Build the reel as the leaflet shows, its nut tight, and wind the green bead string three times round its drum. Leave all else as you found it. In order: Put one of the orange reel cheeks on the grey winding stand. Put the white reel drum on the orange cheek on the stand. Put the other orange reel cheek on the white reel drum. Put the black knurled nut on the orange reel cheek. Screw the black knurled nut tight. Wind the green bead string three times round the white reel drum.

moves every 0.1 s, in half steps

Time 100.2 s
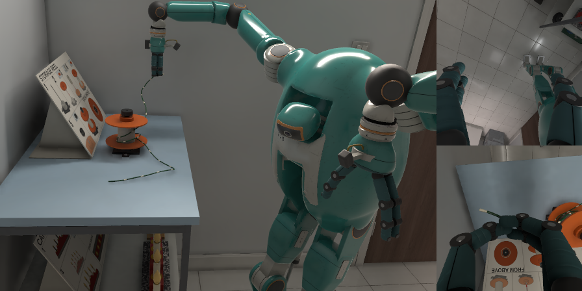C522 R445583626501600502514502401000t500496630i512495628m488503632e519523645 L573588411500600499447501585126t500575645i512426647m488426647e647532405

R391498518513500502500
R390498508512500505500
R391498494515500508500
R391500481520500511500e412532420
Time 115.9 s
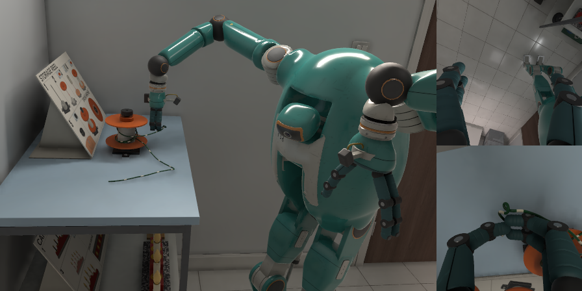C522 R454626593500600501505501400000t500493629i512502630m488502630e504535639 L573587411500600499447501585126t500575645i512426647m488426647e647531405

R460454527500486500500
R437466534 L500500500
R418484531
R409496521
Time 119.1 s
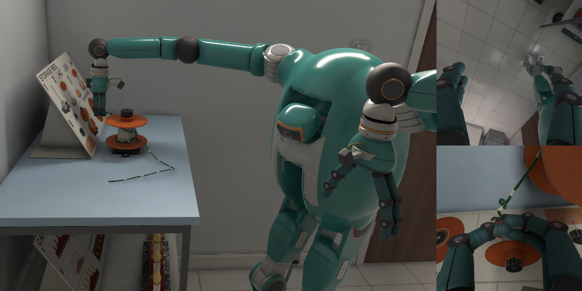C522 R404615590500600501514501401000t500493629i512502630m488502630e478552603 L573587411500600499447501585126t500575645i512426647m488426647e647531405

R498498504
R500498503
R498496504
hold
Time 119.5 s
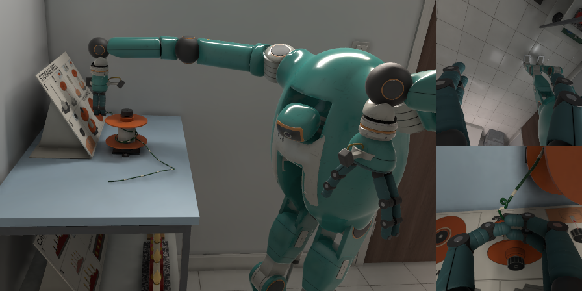C522 R404615591500600501514501401000t500493629i512502630m488502630e477552603 L573587411500600499447501585126t500575645i512426647m488426647e647531405

R500498503
R500498503
R498498504
R497498503
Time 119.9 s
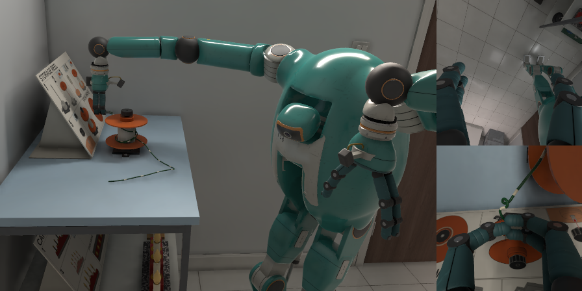C522 R404614591500600501514501401000t500493629i512502630m488502630e477552603 L573587411500600499447501585126t500575645i512426647m488426647e647531405

R500498503
R500498503
R498498504
R497498503
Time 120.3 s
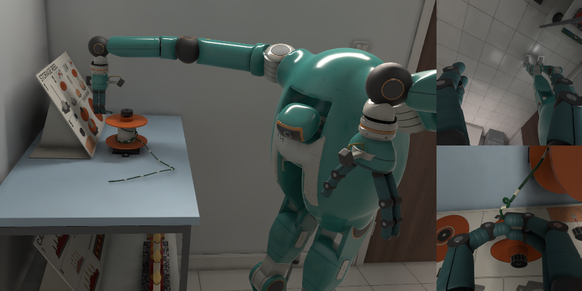C522 R404614592500600501514501401000t500493629i512502630m488502630e477552602 L573587411500600499447501585126t500575645i512426647m488426647e647531405

R498496504
hold
R500498503
R500498503
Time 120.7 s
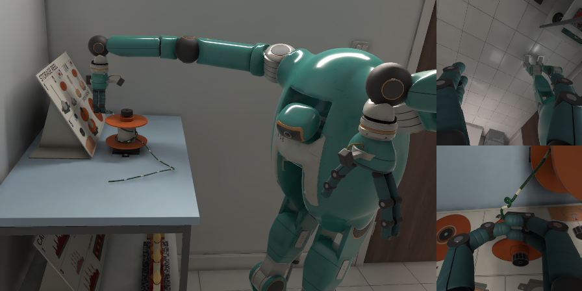C522 R403613592500600501514501401000t500493629i512502630m488502630e477552602 L573587411500600499447501585126t500575645i512426647m488426647e647531405

R498496504
hold
R498498501
R498498504
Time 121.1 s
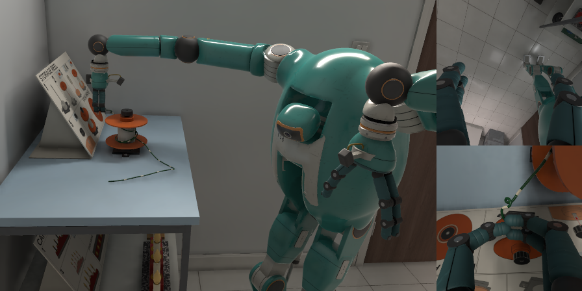C522 R403613593500600501514501401000t500493629i512502630m488502630e477552602 L573587411500600499447501585126t500575645i512426647m488426647e647531405

R498498504
R498498504
hold
R500498503
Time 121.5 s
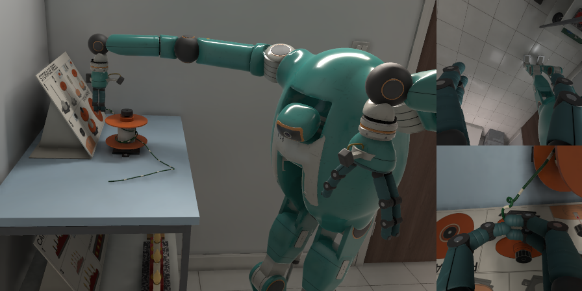C522 R403612594500600501514501401000t500493629i512502630m488502630e477551601 L573587411500600499447501585126t500575645i512426647m488426647e647531405

R498498504
R498498504
R500498503
R500498503
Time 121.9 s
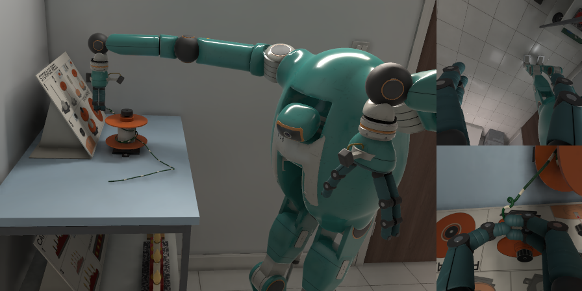C522 R403612594500600501514501401000t500493629i512502630m488502630e477551601 L573587411500600499447501585126t500575645i512426647m488426647e647531405

hold
R498500501
hold
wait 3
R500498500
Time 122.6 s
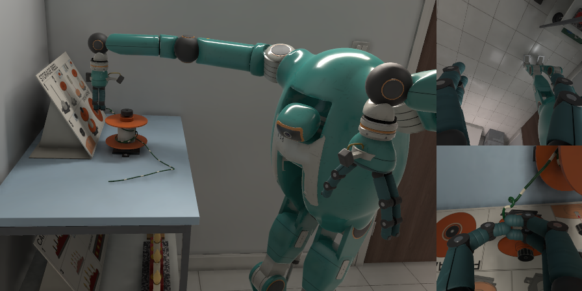C522 R403612595500600501514501401000t500493629i512502630m488502630e477551601 L573587411500600499447501585126t500575645i512426647m488426647e647531405

R499498498
hold
hold
hold
R500498503
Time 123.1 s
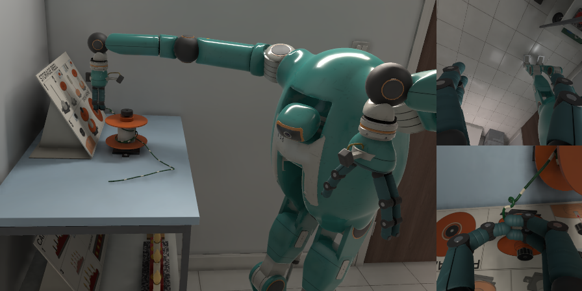C522 R402611594500600501514501401000t500493629i512502630m488502630e477551600 L573587411500600499447501585126t500575645i512426647m488426647e647531405

R498496507
R497494508
R497492508
R497492508
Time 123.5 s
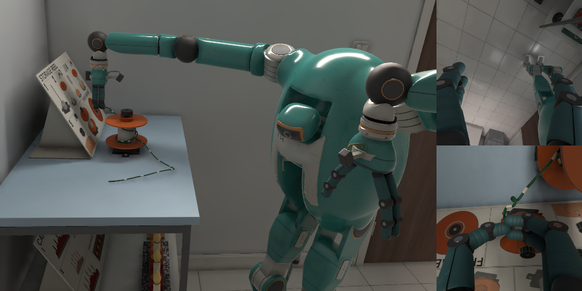C522 R402610596500600501514501401000t500493629i512502630m488502630e476551599 L573587411500600499447501585126t500575645i512426647m488426647e647531405

R496492511
R496494511
R497494508
R497494508
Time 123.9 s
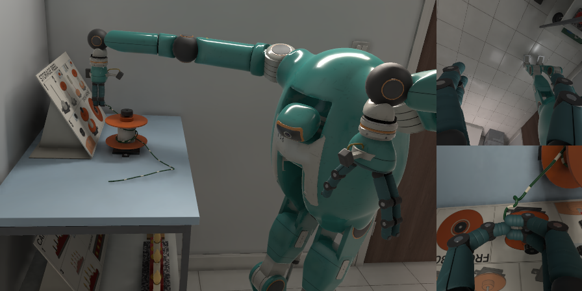C522 R401609598500600501514501401000t500493629i512502630m488502630e476550597 L573587411500600499447501585126t500575645i512426647m488426647e647531405

R495494510
R497494508
R499494508e495496473
R499492511e495496473
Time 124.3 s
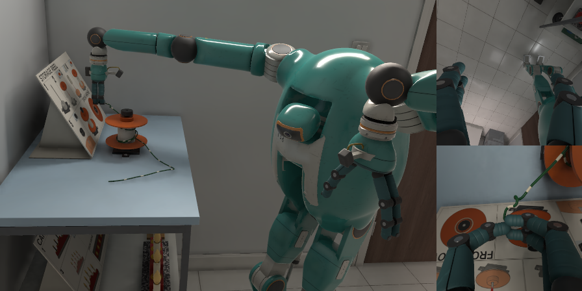C522 R401608599500600501514501401000t500493629i512502630m488502630e475550592 L573587411500600499447501585126t500575645i512426647m488426647e647531405

Re497498481
R500500503
hold
hold
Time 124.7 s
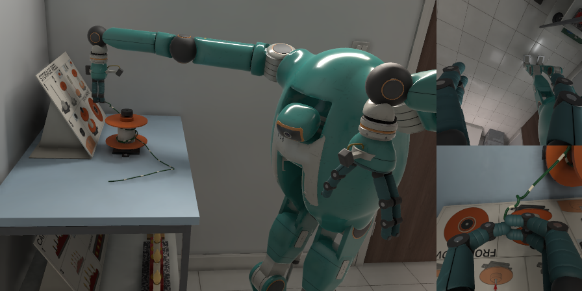C522 R400607601500600501514501401000t500493629i512502630m488502630e474550590 L573587411500600499447501585126t500575645i512426647m488426647e647531405

hold
hold
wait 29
R502514506e505506530
R505532512
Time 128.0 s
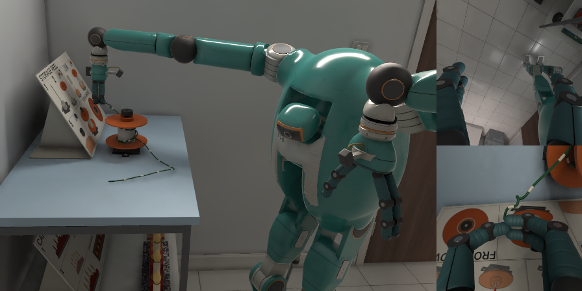C522 R401609601500600501514501401000t500493629i512502630m488502630e475550592 L573587411500600499447501585126t500575645i512426647m488426647e647531405

R507548520
R510562523
R513568524
R514568522m500487491
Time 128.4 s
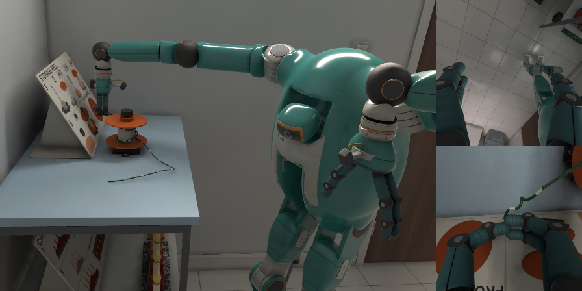C522 R403620605500600501514501401000t500493629i512502630m488502630e477556602 L573587411500600499447501585126t500575645i512426647m488426647e647531405

R514562519
R514554517
R512540511
R508526509
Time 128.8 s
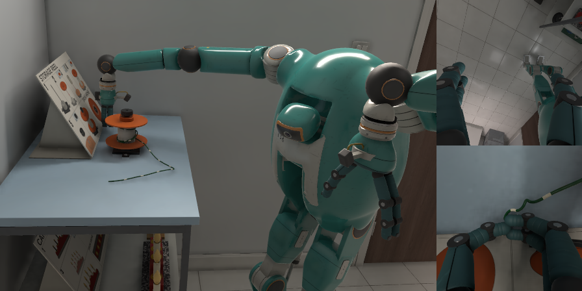C522 R406632609500600501514501401000t500493629i512502630m488502630e480561608 L573587411500600499447501585126t500575645i512426647m488426647e647531405

R504512505
hold
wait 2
Rt500513490i500491494m500489493
Rt500502495i500502497m500501497
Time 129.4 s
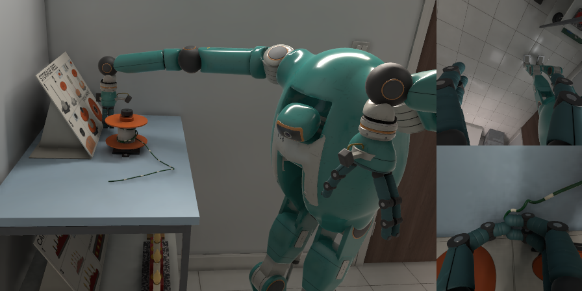C522 R407633609500600501514501401000t500493629i512502630m488502630e480561609 L573587411500600499447501585126t500575645i512426647m488426647e647531405

Rt500489501i500514500m500514500
Rt500485501i500517501m500516500
Rt500485502i500518502m500519502
R500500500t500492500i500514501m500514501
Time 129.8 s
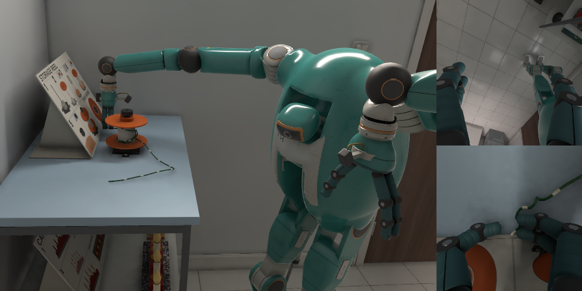C522 R406633609500600501514501401024t500479630i512520631m488520630e480561609 L573587411500600499447501585126t500575645i512426647m488426647e647531405

Rt500497500i500507500m500507500
Ri500499500m500499500
R500496500t500494501i500503500m500504500
R500486500t500489501i500509501m500509501
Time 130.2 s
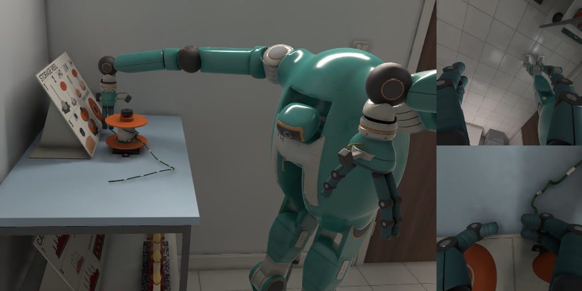C522 R406633609500600501514501401034t500474630i512525631m488525631e480561609 L573587411500600499447501585126t500575645i512426647m488426647e647531405

R501468502t500490501
R501452502i500506501m500506501
R501434504
R504418505
